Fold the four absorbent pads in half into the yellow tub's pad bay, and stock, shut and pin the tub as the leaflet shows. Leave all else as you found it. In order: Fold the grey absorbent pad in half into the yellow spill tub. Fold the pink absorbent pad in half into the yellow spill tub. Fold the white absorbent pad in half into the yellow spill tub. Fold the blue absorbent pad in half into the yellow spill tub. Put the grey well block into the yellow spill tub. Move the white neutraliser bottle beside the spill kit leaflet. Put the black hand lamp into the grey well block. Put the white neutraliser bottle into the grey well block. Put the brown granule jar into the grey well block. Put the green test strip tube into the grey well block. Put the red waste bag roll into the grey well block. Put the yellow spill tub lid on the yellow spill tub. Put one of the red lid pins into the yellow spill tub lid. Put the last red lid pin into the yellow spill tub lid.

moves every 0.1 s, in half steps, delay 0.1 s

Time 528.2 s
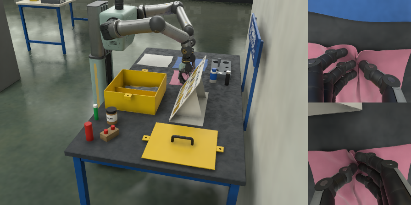C530 R557722725500600500403500525000t500487645i523502645m500505648r477498645e505611687 L568723769501600499597499476004t500507646i523470647m500486647r477490647e545616832

Lt500500499r500505500
Lr500506500
Li500499500r500506500
Lr500507499
Lt500496498i500502499m500503499r500503498
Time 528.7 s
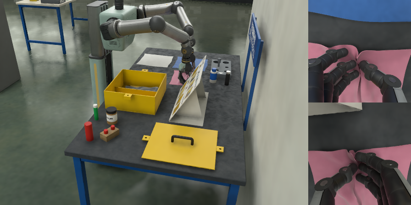C530 R557722725500600500403500525000t500487645i523502645m500505648r477498645e505611687 L568723769500600499597500475004t500508645i523471647m500487647r477494648e544616832

Lt500492496i500505499m500504498r500504497
Lt500491496m500505498r500504497
hold
hold
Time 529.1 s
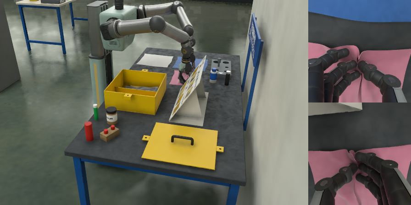C530 R557722725500600500403500525000t500487645i523501645m500505648r477498645e505611687 L568723769500600499597500475000t500505644i523474646m500487646r477496646e545617832

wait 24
R498498500 L500496500
R498494500 L500492500
R498486500 L500486502e497488495
R498480502 L498480502
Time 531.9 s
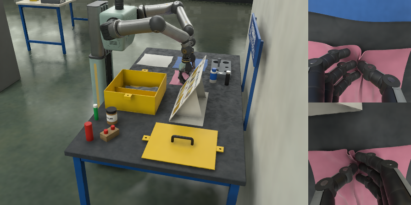C530 R557721725499600500403500525000t500488645i523501645m500506648r477498645e505611687 L568722769500600499597500475000t500505644i523475646m500487646r477497646e544616832

R498476502 L498476502
R498476502 L496474501
R498476502 L498474500
R498476500 L500476500
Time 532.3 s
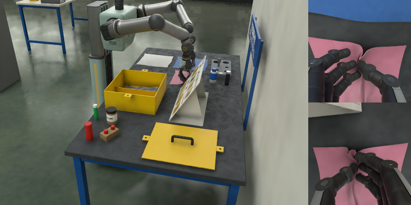C530 R557716725500600500403500525000t500488645i523501645m500506648r477498645e504608687 L568717769500600499597500475000t500505644i523475646m500487646r477497646e544613833

R498476500 L498478500
R498478502 L498478500
R498482502 L498482502
R500488502 L498488502
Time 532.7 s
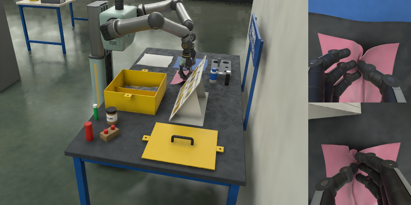C530 R557712725500600500403500525000t500488645i523501645m500506648r477498645e503606686 L568713769500600499597499475000t500504644i523475646m500487646r477498645e543610833

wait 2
R498498500
hold
L498496502
R496488501 L496488501
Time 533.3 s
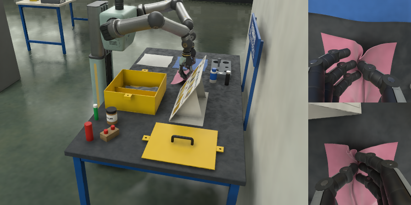C530 R557711725499600500403500525000t500488645i523501645m500506648r477498645e503605686 L568712769500600499597500475000t500504644i523475646m500487646r477498645e543609833

R496476501 L496476501
R494458501 L493456503500498500500
R491442502500498500500e487464503 L491438502
R488430506500500500500 L489426502500500500500
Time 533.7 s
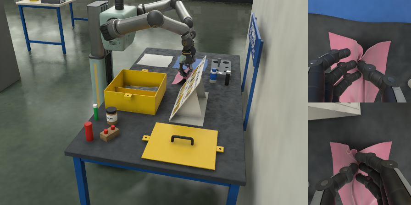C530 R557706725500600500403500525000t500488645i523501645m500506648r477498645e501602686 L567707769500600499597500476000t500504644i523475646m500487646r477498645e542607835

R484426509500504500500 L489424504500504500500
R474426517500512500500 L490424506500512500500
R466430525500520500500 L492428506500520500500e475446501
R460440532498526500500 L492436508500526500500e470438497
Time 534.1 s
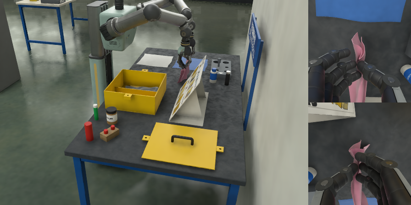C530 R553691727500600500404500528000t500489645i523501645m500506648r477498645e496593685 L566691770501600499596499472000t500504644i523475646m500487646r477498645e539598837

R457450535498530502500 L492448508502530500500
R456454539500532502500e488472509 L496454509502532500500
R456458539500532500500e481462512 L498458510500532500500
R455458537500532500500e481466512 L496458509500532500500
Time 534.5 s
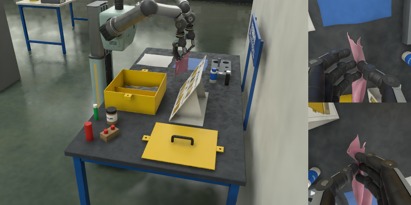C530 R545679735500600499412500548000t500489645i523501645m500506648r477497645e493587685 L565679772501600500588499452000t500504644i523475646m500487646r477499645e533587838

R454456539500532500500e484474509 L495458511500534500500
R455458537500534500500e480468514 L494458509500534500500
R455458537500534500500e480466518 L496458509500532500500
R457460535500530502500e485476513 L496460509500530500500
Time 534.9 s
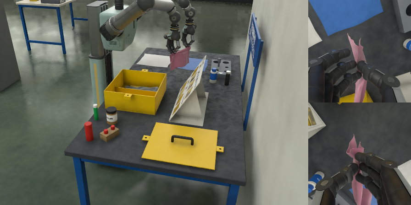C530 R535670743500600499427501568000t500489645i523501645m500506648r477497645e488579688 L564670774500600499573499432000t500504644i523475646m500487646r477499645e529581840

R459462534500528502500e490484510 L496462507500528500500
R470472524500522500500e495490505 L497472505502522500500
R482482516500514500500e497494503 L497482503502514500500
R490492506502506500500 L498492502500506500500
